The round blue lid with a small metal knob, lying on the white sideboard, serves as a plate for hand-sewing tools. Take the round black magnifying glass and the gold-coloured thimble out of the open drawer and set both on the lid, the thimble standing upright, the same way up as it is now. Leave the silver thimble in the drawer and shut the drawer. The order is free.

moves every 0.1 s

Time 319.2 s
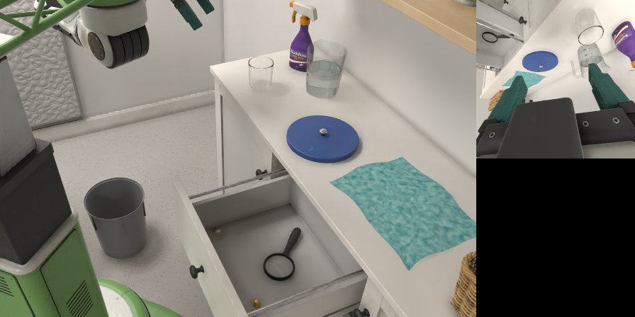C541 R479639559556582487527497596094e375634567

R500500500500500500460
R504504495499502500460
R510511488499505501460
R517520480498509501500
R522527473498512501460
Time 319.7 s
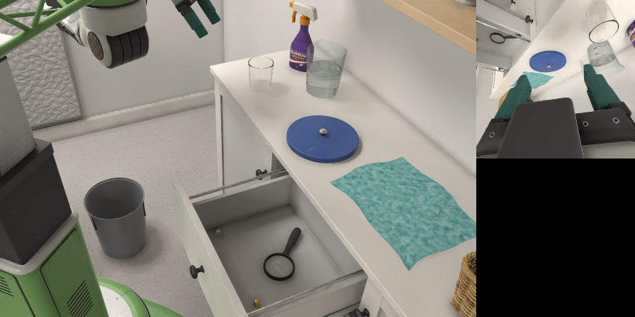C541 R484646552553582480536500593076e379637570

R526531468499515500461
R526533464500516500500
R525533462500515500500
R524533461500515500500
R523533460501515501500
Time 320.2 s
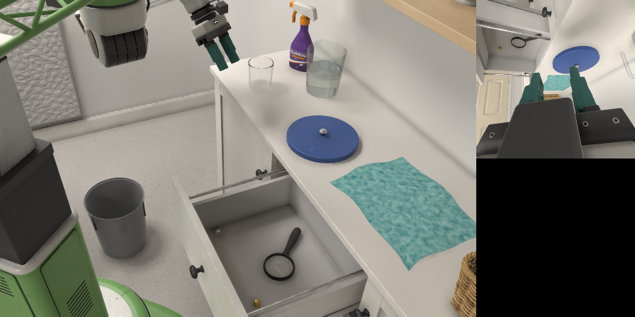C541 R496662535546582466559500581042e397648577

R521532459501515501500e540513512
R520531457500514500500
R518531457500514500500
R516530456501514500500
R514530455501513501500
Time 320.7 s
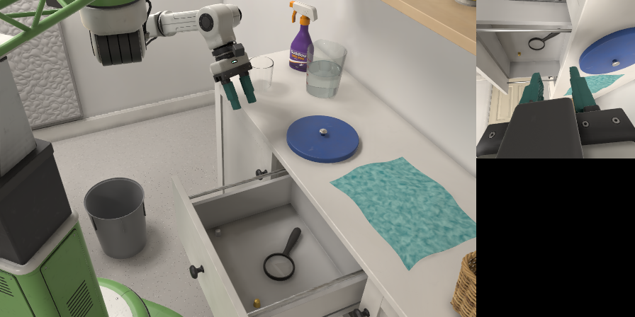C541 R507681509534583456580500560042e421656581

R513529453501513501500
R512528453501513500500
R510528453501512500500e548515490
R508527452501512500500e548514487
R508527451500512500500e548516483
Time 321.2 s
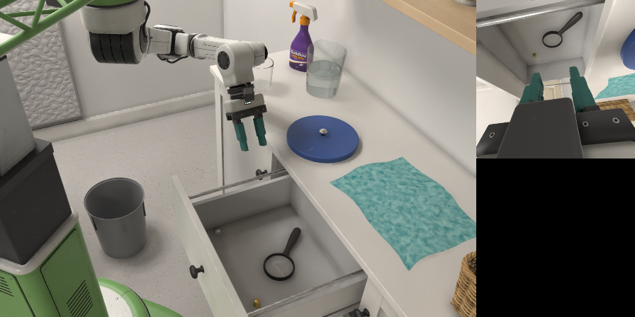C541 R513696483522584451592500540042e448665577

R507527452501511500500e547517479
R506527452501510501500e545517475
R505527451501510500500e543517471
R504527451501510500500e540517469
R503527452501509500500e537516466
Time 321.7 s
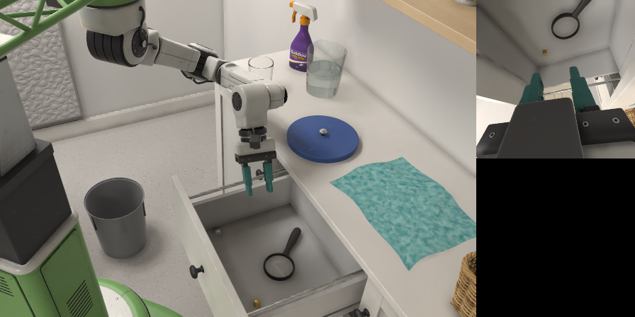C541 R516711457511585449598500521042e472674563

R502528452501508500500e532516464
R501529452501508500500e529516463
R500529453501507500500e525516462
R499530454501505500500e520517461
R498533456501503499500e506526458
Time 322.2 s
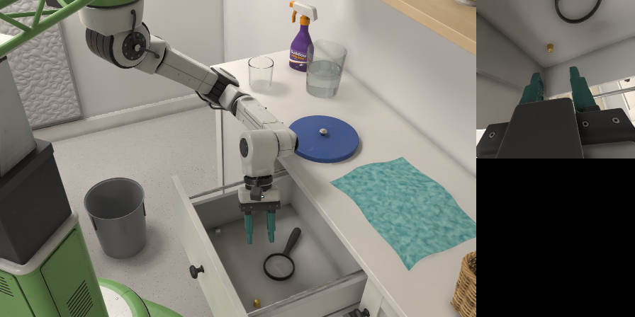C541 R515728432504587450600500509042e488683542

R497536458500502499500e496530458
R496536464e488530462
R497535471500499500500e483528467
R497529480e486520476
R499522487
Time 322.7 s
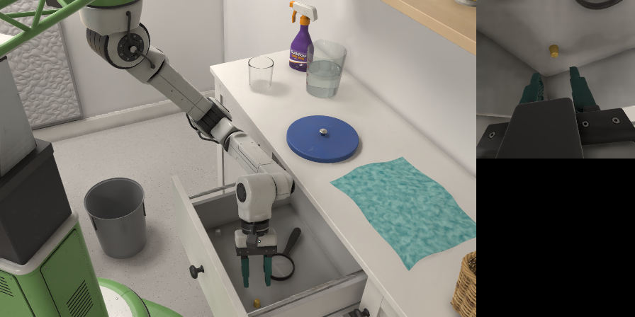C541 R513746416504587450600500508042e483697523

R501514494500499499500
hold
hold
hold
hold
R500501499503500501500
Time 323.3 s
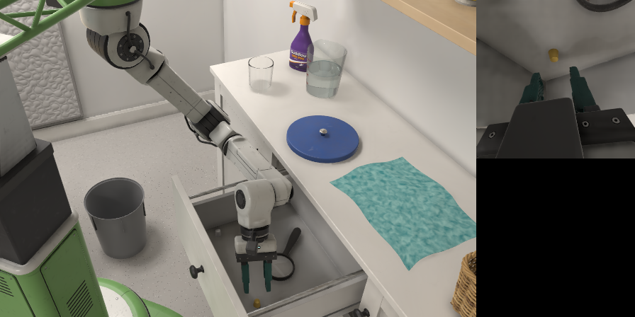C541 R514748415505587451600500509042e481698521

R500504497505499501500e499504488
R500514495e490511485
R500523493501500500500
R501522494
R500515496500500500491
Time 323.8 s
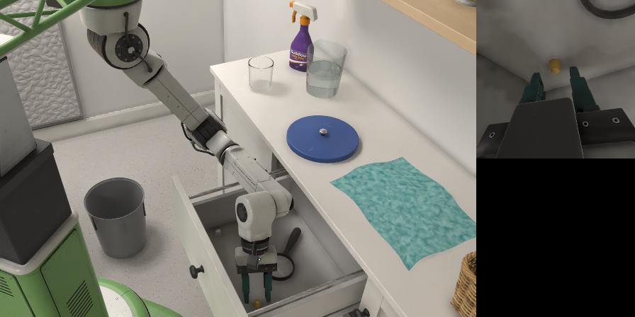C541 R514756412504589455600500509042e479702515

R500509498
R501505498
R500502499
hold
R500500500
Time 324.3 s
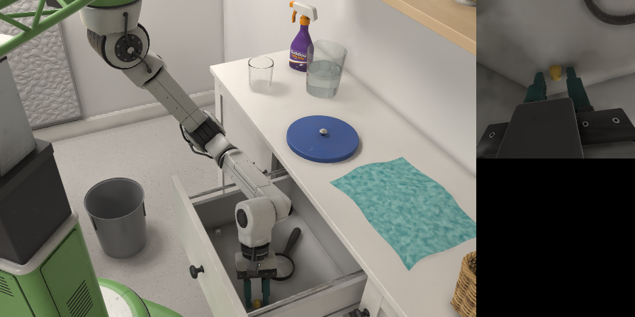C541 R514759411504589455600500510033e478703514

R500500500500500500476
hold
hold
hold
hold
hold
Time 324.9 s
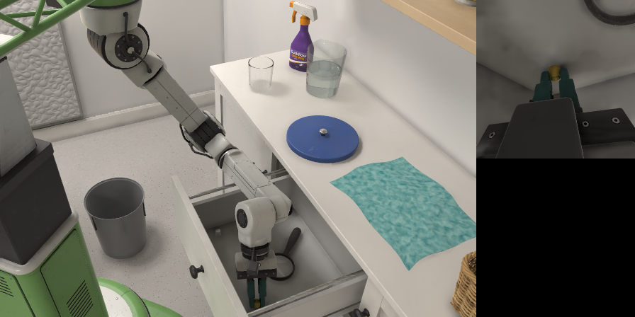C541 R514759411504589455600500510015e478703514

R501489503
R502478508e504495510
R505469517499499500500e503493519
R506465526498498500500e499492526
R508462533497498500500e496491531
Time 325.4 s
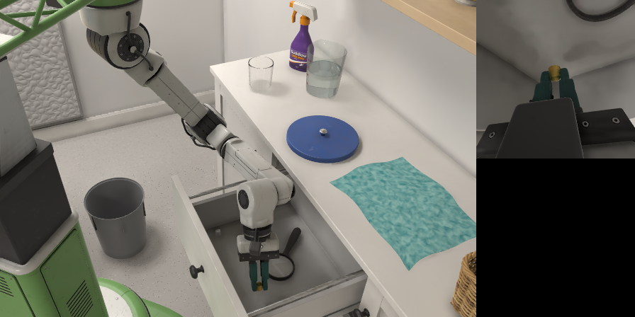C541 R516747418505588453599500511015e479700521

R508461536497498500500e495490532
R509462537497498500500e495489532
R509462537497498500500e494488531
R510463538497498500500e493487530
R510463538497498500500e493487528
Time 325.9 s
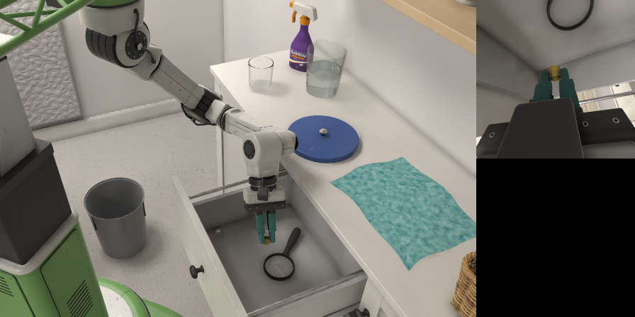C541 R520729436508586449599500515015e475694539

R510463538497498499500e493486527
R511463538497498499500
R511463538497498500500
R512463537497498500500
R512463536498497500500e496483522
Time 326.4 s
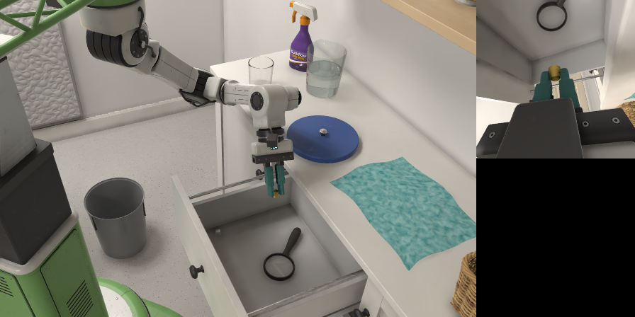C541 R526707459511582444598500519015e471687552

R514462536498497499500e499480521
R516462535498497499500e502479519
R520463532499496500500e507478516
R530470528502493501500e516474511
R539480525505489502500e523472507
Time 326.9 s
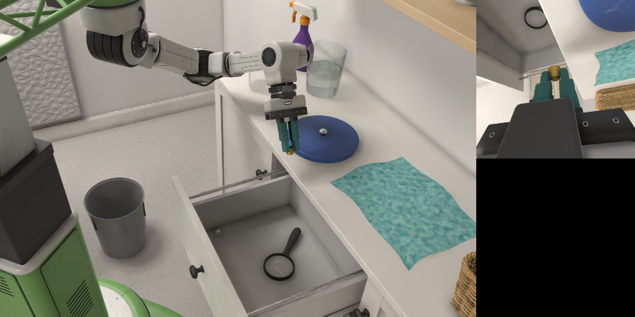C541 R537687477516582444596500527015e474675561

R543494528507486502500e520476505
R542504533508485502500e514481504
R536509534507487502500e509486503
R529511530505489502500e505491502
R520513522503491502500
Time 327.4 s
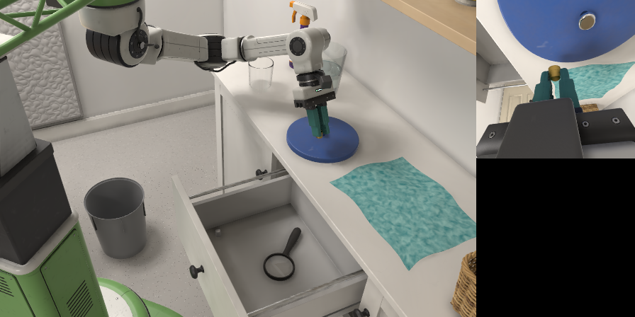C541 R557689493523588459587500549015e481665563

R511512514502495501500
R505508507502498500500
R501502502501499500500
hold
hold
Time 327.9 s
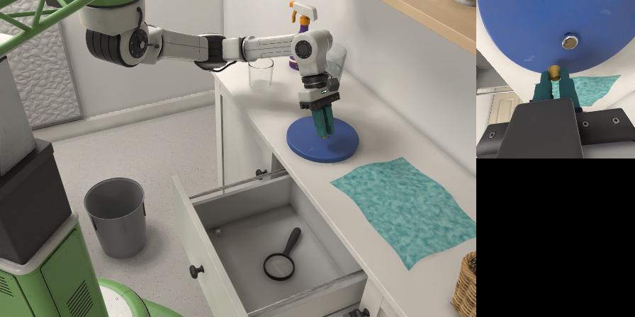C541 R560692497524589462585500553015e481665563

R500500500
hold
R500503500
R499509500
R499513501499500500500
R499513501
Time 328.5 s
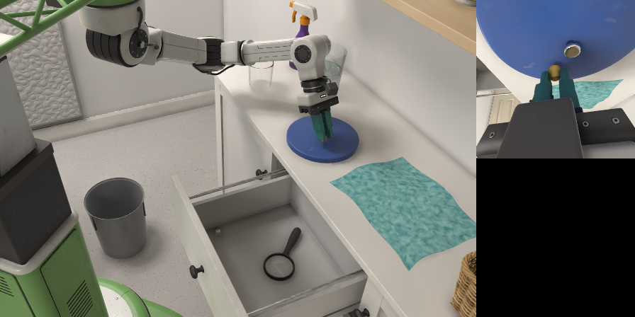C541 R560696497524589461585500553015e480668563

R500510500
R500506500
R500503500500500500514
hold
hold
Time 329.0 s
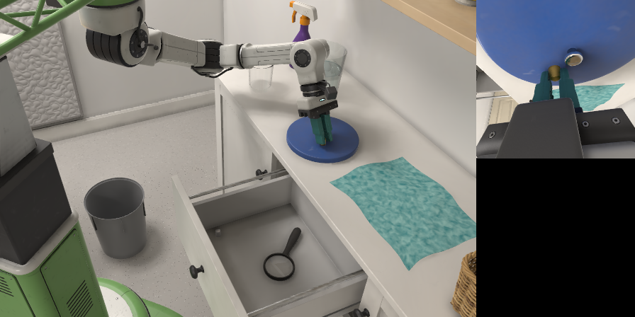C541 R560698497524589461585500553015e479670562

hold
hold
hold
hold
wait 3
R498489502
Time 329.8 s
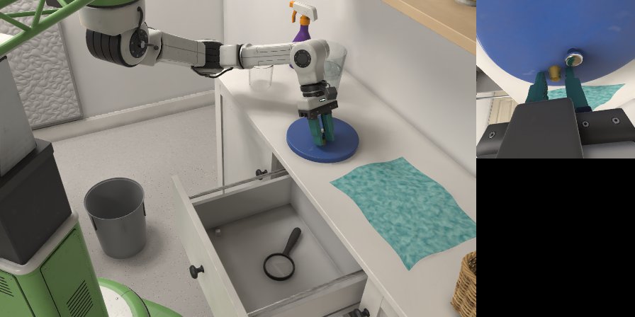C541 R560699497524589461585500553029e479670562

R495477503501501500500e503486508
R489468495503506500500e509479508
R483466484504512501500e516476503
R478470474505515503500e522476498
R476478468507516504513e526477493
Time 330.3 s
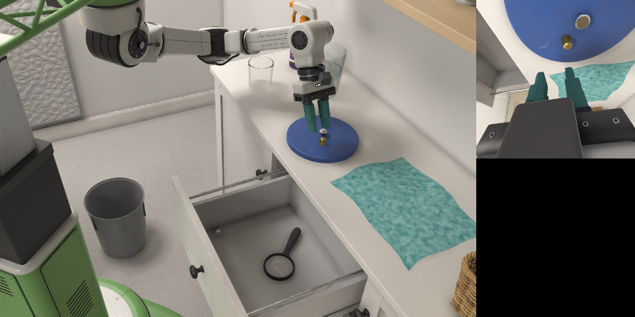C541 R553684492517591463591499541029e485659564

R474487462508517503500e529480486
R474494460510516503500
R473504459512514503500
R474513459513513503500
R476522462514512502500
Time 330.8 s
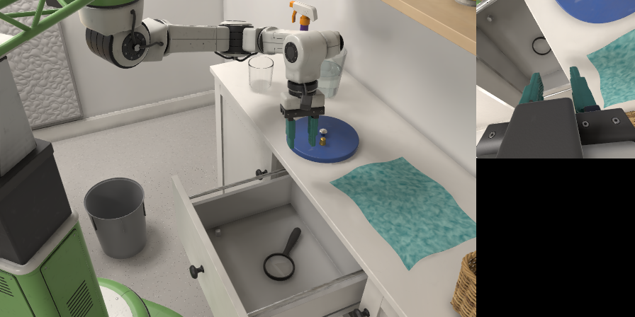C541 R539683471503598480599499513042e502651553

R479528465515511502500e530493463
R484533470515510501500e527495461
R488536476515510500500e523499461
R491539481515510500500e519502462
R494540485515511499500
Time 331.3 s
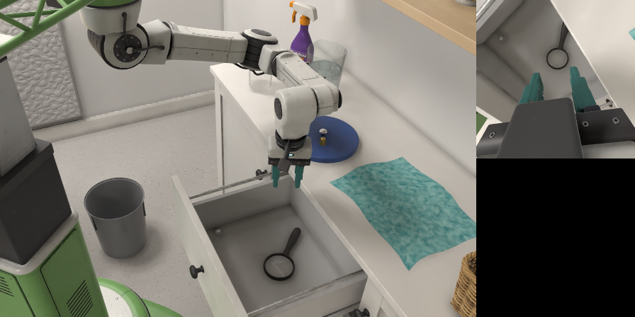C541 R531701456501600508600500494042e515650532

R498540489515511498500
R500541492515511498500
R502542494515512497500e508506465
R503543496514512496500e506507466
R505544498513512496500e503510467
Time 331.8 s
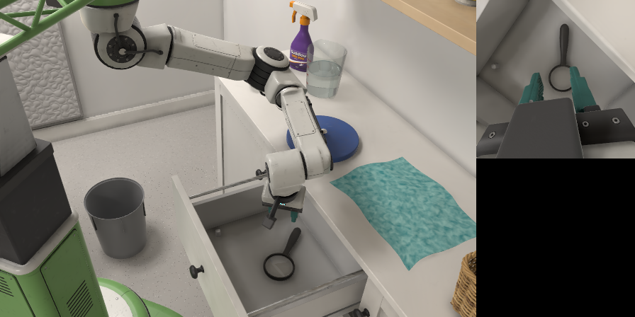C541 R531724451510593534596500472042e520653513

R506545500513511496500e500513468
R507543501511510495500e498514471
R507539503509509495500e496515477
R505530504506506497500e496512485
R503521503503503499500e497508492
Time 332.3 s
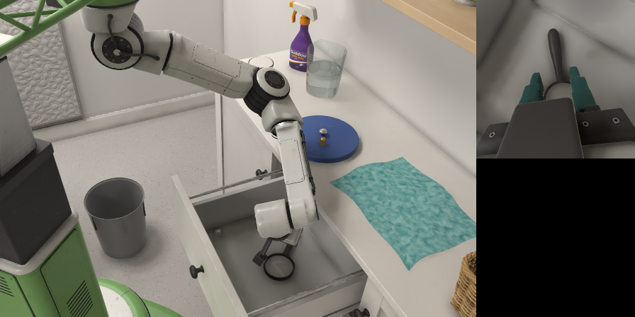C541 R534746452523584549590500457042e519661499

R502511502
hold
hold
hold
hold
R502508503
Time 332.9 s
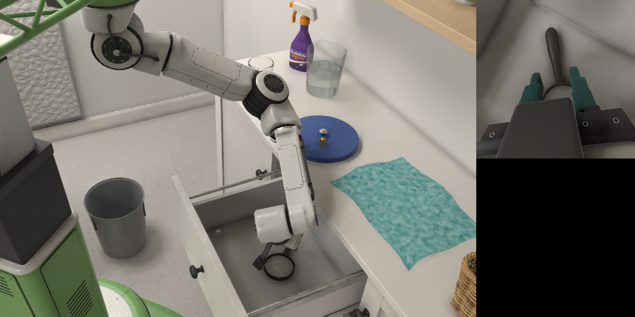C541 R535749453524584549590500456042e518662498

R504517506499499499500
R504521508
R502520507500500500491
R502514505
R501509503
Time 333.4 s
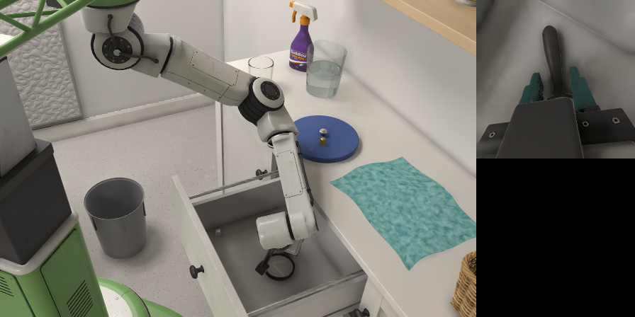C541 R537758456524584549590500456042e516667499

hold
hold
R500499500500500500467
hold
R500500500
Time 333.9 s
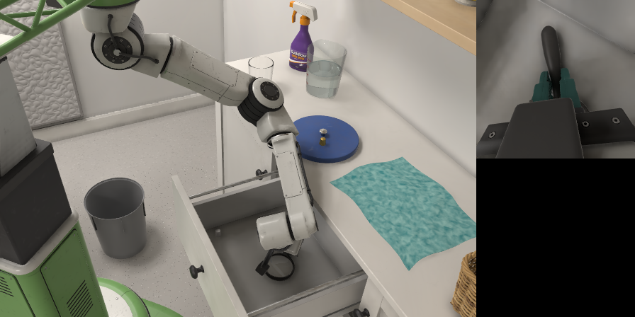C541 R537759457524584549590500456017e516667499

hold
hold
hold
R498489500499501500500e505490503
R495478501499503500500
R488468502499507501500
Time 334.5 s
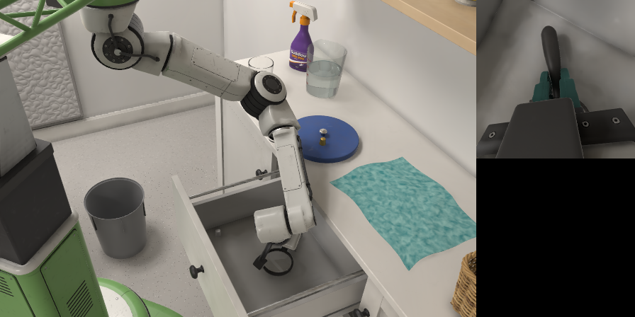C541 R535753457526584547588499453016e517664501

R480462503498511502500
R475458505498515502500e508474524
R472458506498517502500e508471521
R471458507499517502500e507471519
R472457507499517502500e505472517
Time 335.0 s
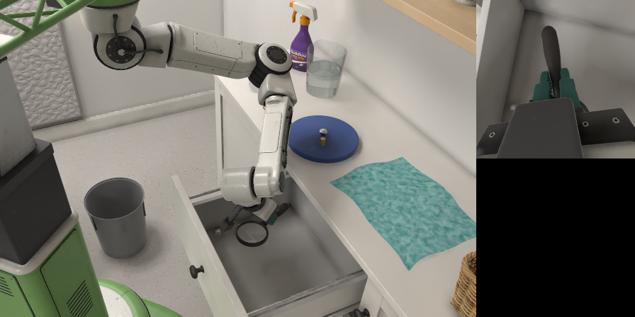C541 R521731460535587535571499430016e521650513

R474456507499517501500e505469515
R477454508499517501500e504466514
R483452510501516500500e504463513
R490451512502514499500e502462515
R502453517502511497500e497459520
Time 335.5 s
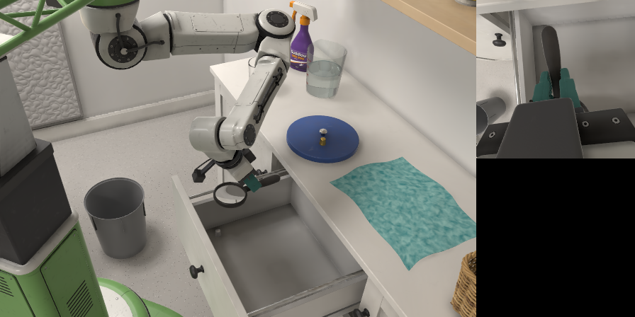C541 R512705466544587523548500412016e523632521

R513456522502507496500e493457527
R523464527502504496500e486458535
R531472532502502496500e479463543
R535481536e473469545
R536487537501500498500e471475544
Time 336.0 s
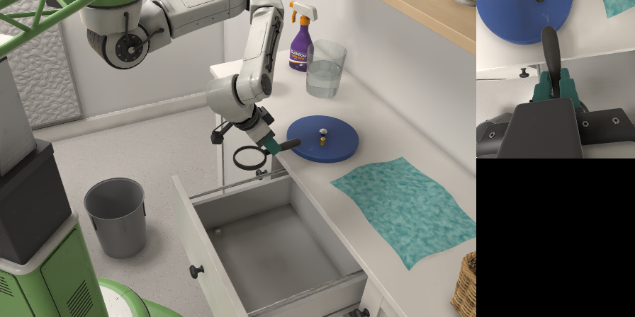C541 R525690480550583523543500410016e514611541

R536491538e469481541
R535495539500499500500e469485537
R535498540e471489530
R535499540500499500500e473492527
R534501540e475497524
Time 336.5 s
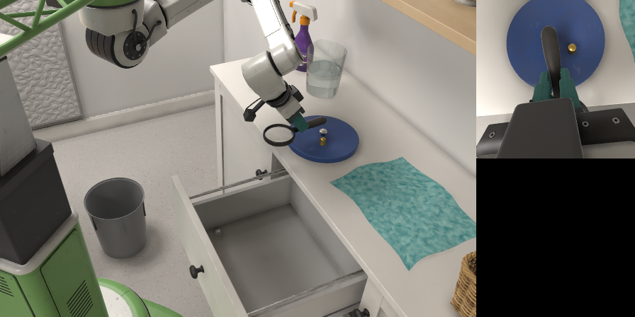C541 R546688503550583524544500410016e498603560

R533503539499499501500e479499519
R530506535e484503515
R525507530e489504510
R518508522500500500500
R511507514
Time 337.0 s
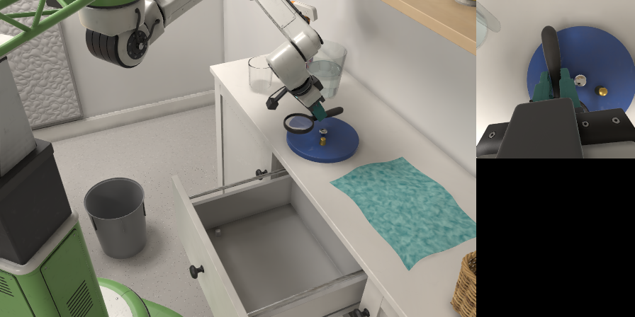C541 R559692519549584524545499410016e491605567

R505505506
hold
R500499500500500501500
hold
hold
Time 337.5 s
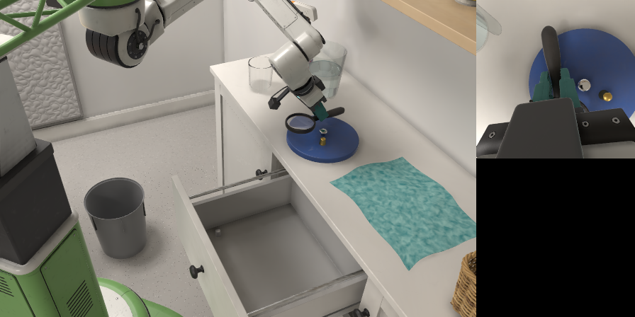C541 R560693520549584524545500410016e490606567

R500505499
R500511498500499500500
R500512498
R500509499
R500507500e502502499
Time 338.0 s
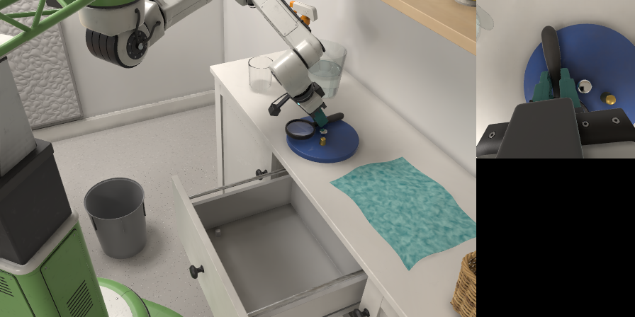C541 R561697520548584525545500411016e492610567

R500504500500500500513
R500501500
hold
hold
hold
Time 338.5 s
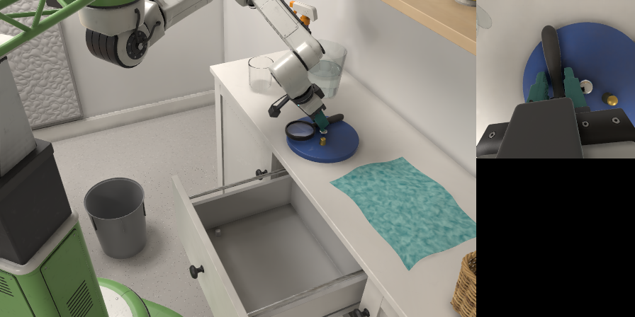C541 R561699520548584524545500411029e492610567

hold
R500500499
hold
hold
hold
R496489498
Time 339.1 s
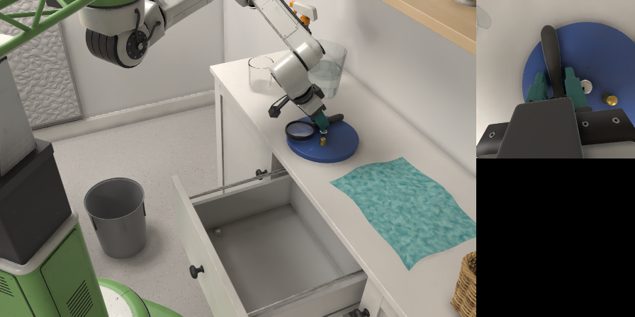C541 R561699520548584525545500411029e492610567

R491478494
R484475483500501500500e499481497
R477478471500502501500e505482492
R471481462500502502500e511486487
R469485459499502502471e515490483
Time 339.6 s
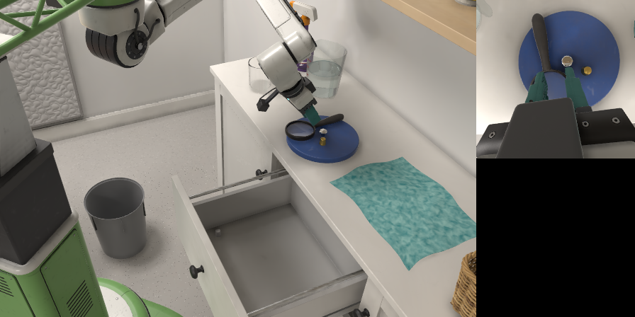C541 R551687508548585523543500410029e494602564

R468488457499503501500e519494479
R468490456499503501500e522497477
R468492456499503502500e525500471
R467493456500503502500e527500469
R467495457500503502500e528502464
